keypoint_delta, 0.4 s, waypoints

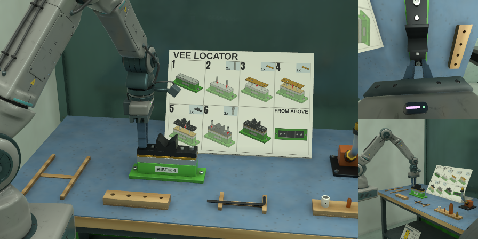R -101 618 1296, 0 100 -1, -9 -1 -100, 19. Base. Camera 716, 0 40 92, 100 1 0

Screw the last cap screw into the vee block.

R500501500469500489532501513 B500500500
